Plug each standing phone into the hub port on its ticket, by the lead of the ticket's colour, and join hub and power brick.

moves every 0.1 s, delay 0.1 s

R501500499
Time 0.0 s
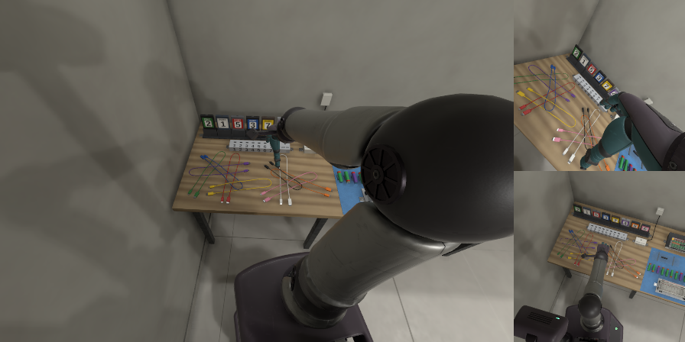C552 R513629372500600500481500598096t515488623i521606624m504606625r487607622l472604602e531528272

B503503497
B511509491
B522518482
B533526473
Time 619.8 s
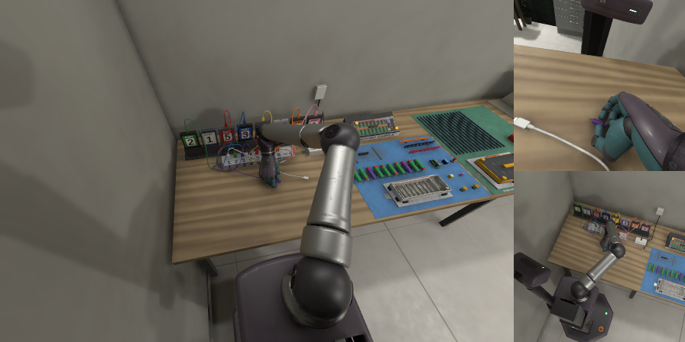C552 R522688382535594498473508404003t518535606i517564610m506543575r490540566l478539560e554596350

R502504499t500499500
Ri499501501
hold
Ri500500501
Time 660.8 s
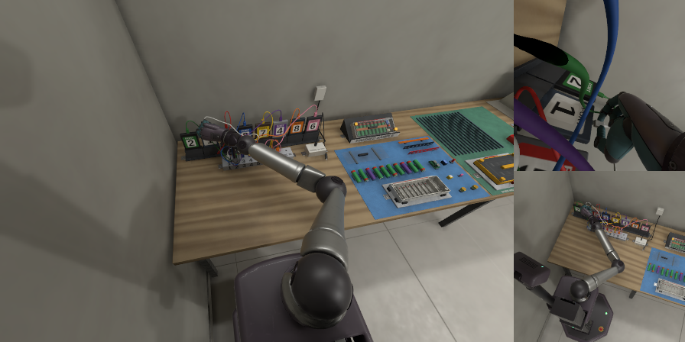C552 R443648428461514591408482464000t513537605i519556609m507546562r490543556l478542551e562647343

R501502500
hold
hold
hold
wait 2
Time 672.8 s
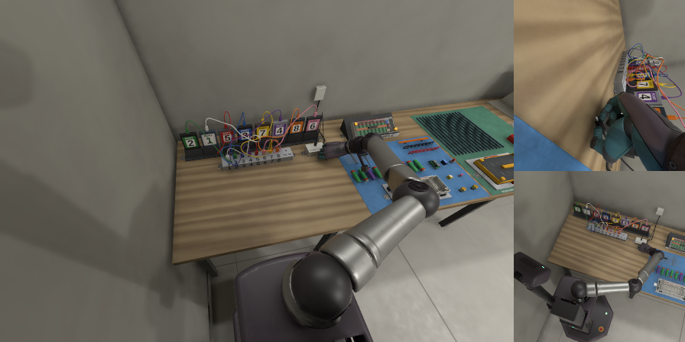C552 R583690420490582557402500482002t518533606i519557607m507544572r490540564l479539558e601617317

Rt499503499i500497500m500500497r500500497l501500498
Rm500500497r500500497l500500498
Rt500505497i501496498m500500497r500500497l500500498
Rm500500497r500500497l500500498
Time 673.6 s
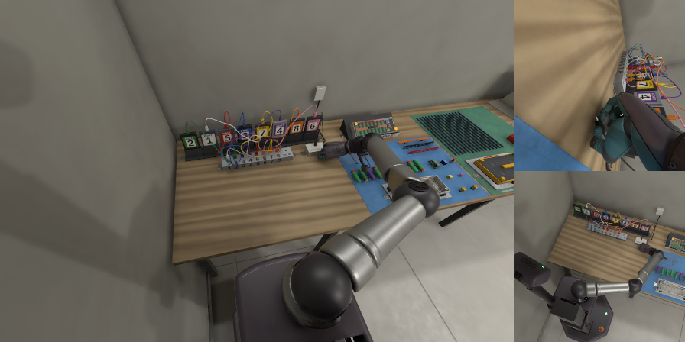C552 R583689420490582557402500482002t518533607i519556608m507544565r490541557l479541552e601617317

R499498496l500501499
R500496492500502500500r500501499
R500495486500507500500
R499495479500513500500
R498496474500519500500t500508496r499501499
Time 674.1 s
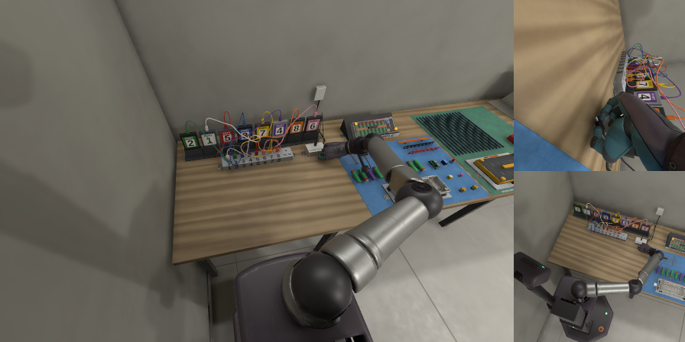C552 R583689418491582557401500484002t518533607i519556608m507545563r490542556l478542551e602616314

R496497472500523500500t500506496i501495497
R493498474500525501500
R489498477500526501500r500501500
R485499480500526500500
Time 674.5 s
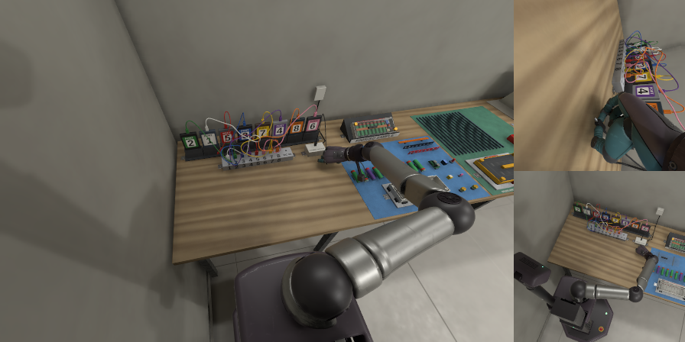C552 R582688411504582557400500506002t517534606i519556607m507545563r489543556l478542551e609609302

R483499483500526500500
R482499484501526500500
R482500485501526500500
R482500485501526500500
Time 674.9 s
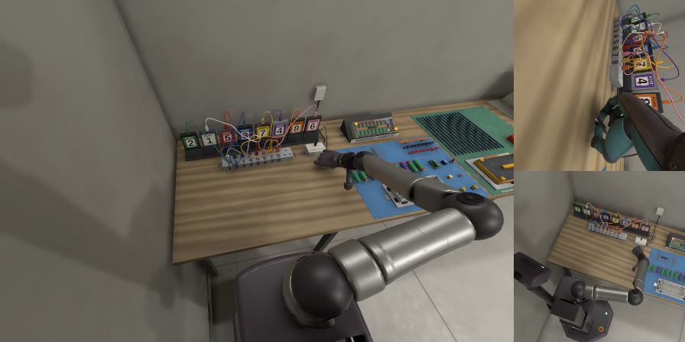C552 R578688406519582554406500534001t517534606i519557607m507545563r490543556l478542551e609599297

R483500486500524500500t501506497i501494497
R488501489500518500500i501493497
R493502493500512499500
hold
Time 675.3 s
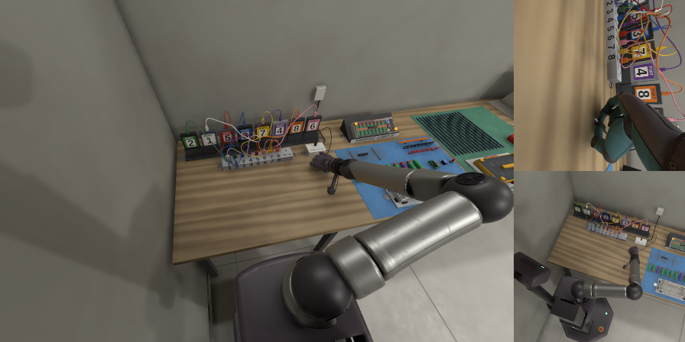C552 R573689402532582547417500557001t517534606i519557608m507545563r490543556l478542551e604586302

hold
hold
hold
hold
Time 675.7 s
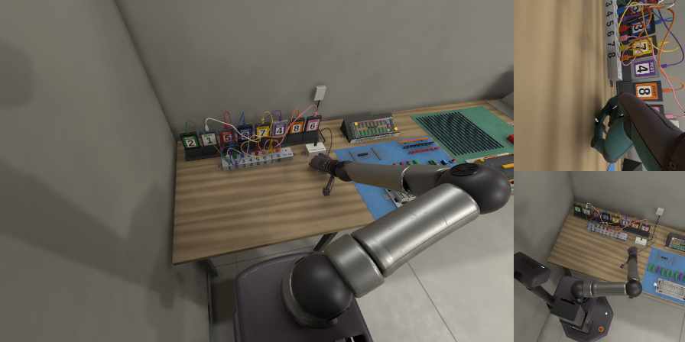C552 R573689401535582545421500561001t517534606i519556608m507545563r490543556l478542551e602583304

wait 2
Rt501503498i501497498
Rt500500501i500499500
Rt500498500i500502500
Rt500495501i499504500
Rt500492499i499510499m500499503r500499502l500499501
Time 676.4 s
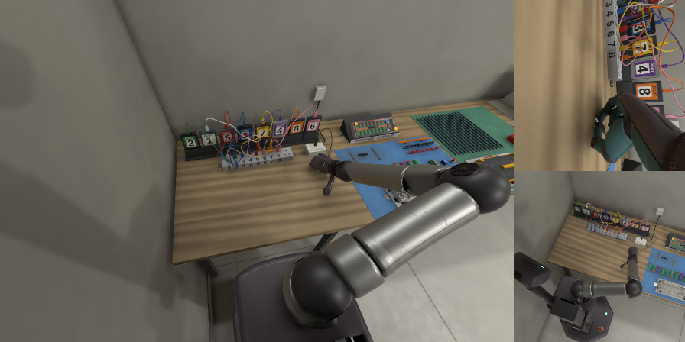C552 R573689401535582545421500561004t517533607i519558608m507545563r490543556l478542551e602583304

Rt500495501m500499506r500500504l501498505
Rt500498500i499505500m500500506r500499504l500499503
Rt500501500m500500506l501498503
Rm500500505r500497504l501498503
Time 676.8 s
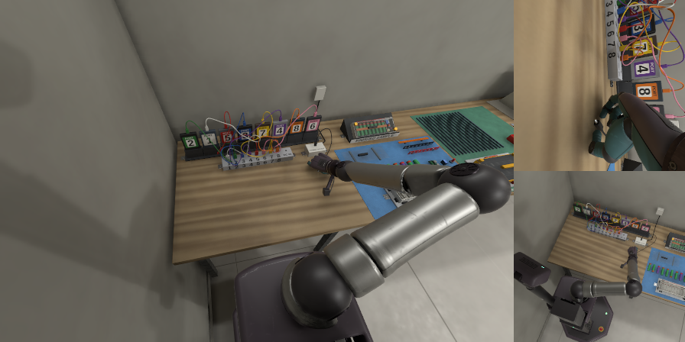C552 R573689401535582545421500561014t517527607i517567607m507544568r490542560l478540555e602583304

Rr500498504
R499498499500500501500m500500502r500498503
R499495499r500500502l500500501
R500492499497501503500r500500502l500500501
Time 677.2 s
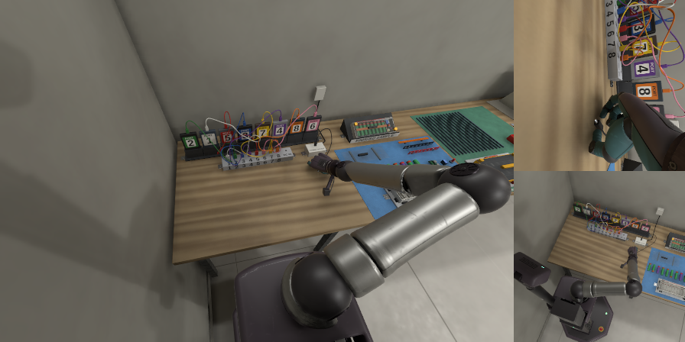C552 R573689401535582545421500561013t517528607i517567608m507544573r490540564l479538558e602583304

R500489499492501506500
R501488500488502510500l500501501
R500489500484502512500
R501490501482503514500
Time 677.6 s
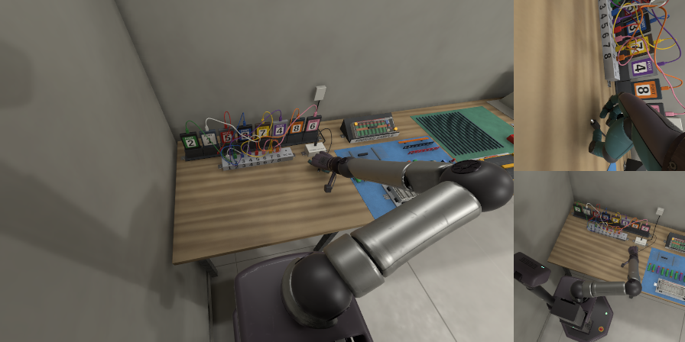C552 R573687401531586540421500562013t517528606i517567608m507544574r490540566l478538559e601580304

R502491502482503515500
R503492503482503515500
R504492504482503516500
R505493505482503516500
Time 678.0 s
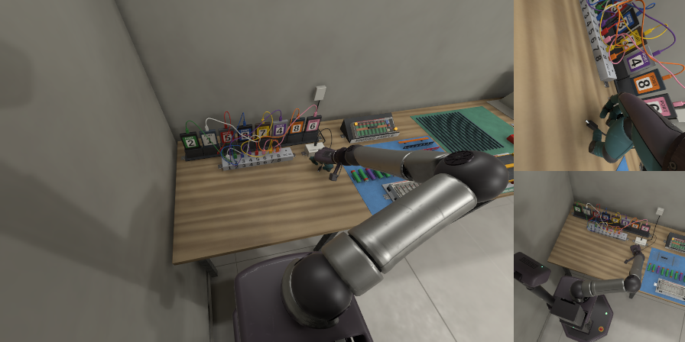C552 R573685401517596522423499564013t517528606i517567608m507544574r490540566l478539559e597578307

R505493505482503516500
R505494505482503516500
R505494505482503516500
R505495505482503516500
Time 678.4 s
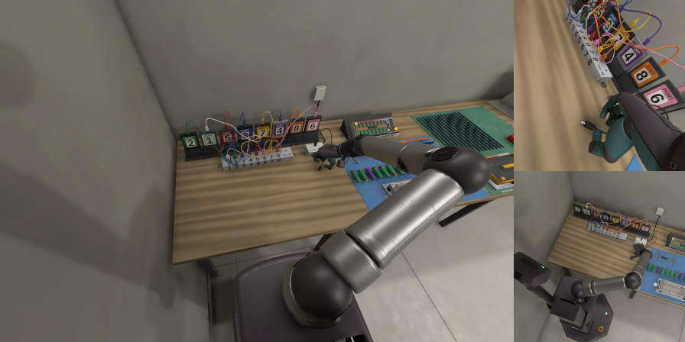C552 R574683402500600502425498567013t517528606i517567608m507544574r490540566l478539559e596581313

R506495505482503516500
R505495505482503516500
R506495505482503516500
R504496504483503514500
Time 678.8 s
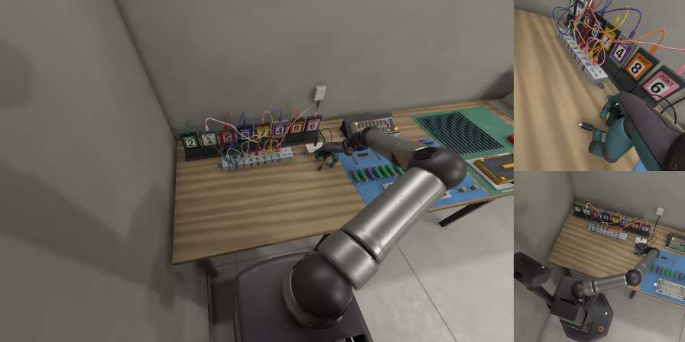C552 R575682403480596481428499570013t517528606i517567608m507544574r490540566l478539559e594591321

R503497504486502512500
R502498502490501508500
hold
hold
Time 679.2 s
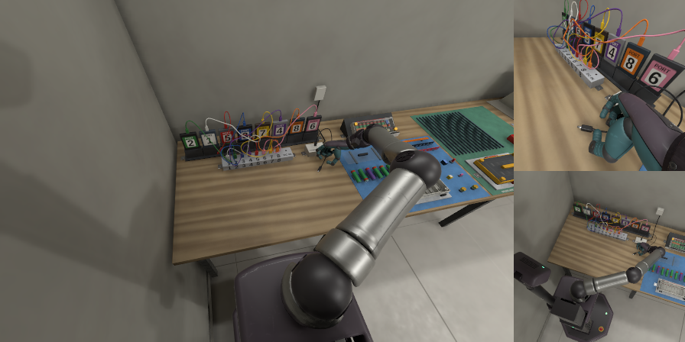C552 R576681404468590469430500571013t517528606i517567608m507544574r490540566l478539559e592598326

R500499499499500501500
hold
R499499499
hold
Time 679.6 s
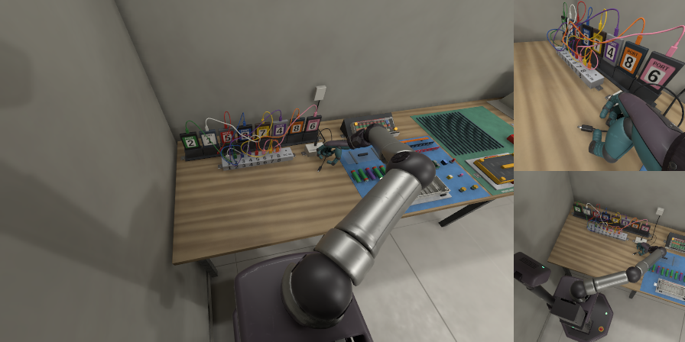C552 R576681404466588467430500571013t517528606i517567608m507544574r490540566l478539559e592599327

R497501498500499500500
R495505495500497500500
R492511492500495500500
R489517489500492500500
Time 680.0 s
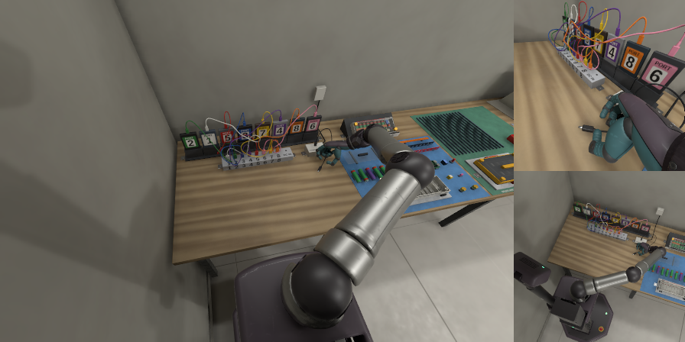C552 R575682403467588466428500570013t517528606i517567608m507544574r490540566l478539559e591600327

R489520489500492500500
R491521491
R495518494501496499500
R497513497
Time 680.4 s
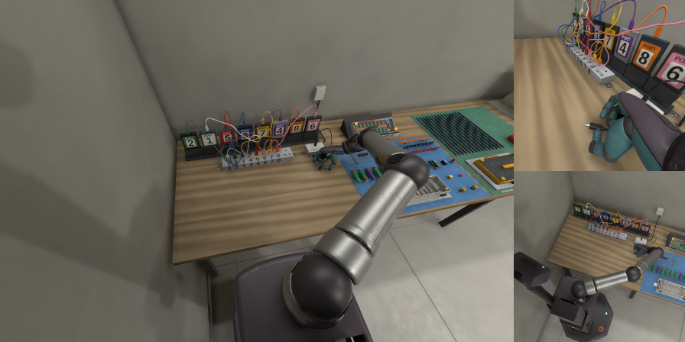C552 R573688400469588464424500565013t517528606i517567608m507544574r490540566l478539559e591602328

R498508499
R499504499500500500500
hold
hold
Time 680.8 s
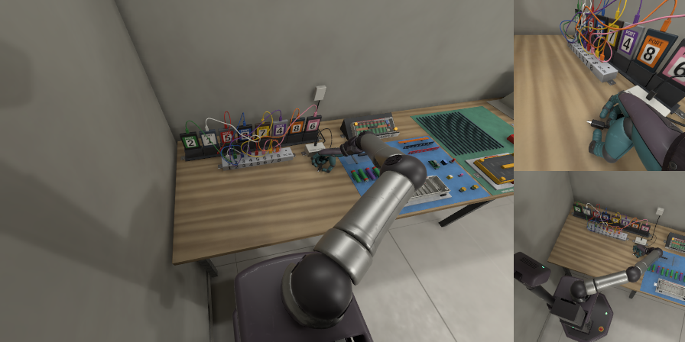C552 R572691400470588464423500564012t518528606i517567608m507544574r490540566l478539559e591605329

hold
Rt500505500i501495500
R499500499
R499501499i501495500
Ri500495500
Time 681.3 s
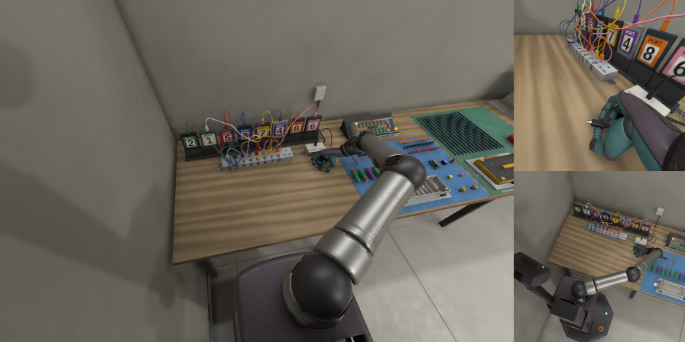C552 R572691400470588464423500564006t518532606i518562608m507544574r490540566l478539559e591605329

Ri500495500
Rt499502500i500495500
Rt499503500i500495500
Rt499499500i500500501
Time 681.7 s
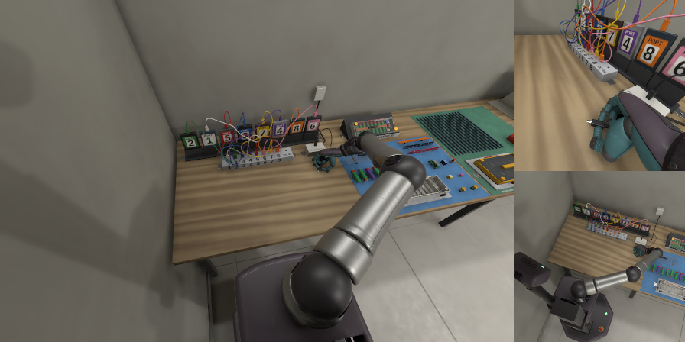C552 R572691400470588464423500564002t518533606i518557608m507544574r490540566l478539559e591605329

Rt500508496i501492496m500500499r500501499l501500499
Rt501517491i503485490m500500497r500500497l501500497
Rt503522486i505480485
Rt503522486m500500497r500500497l501500497
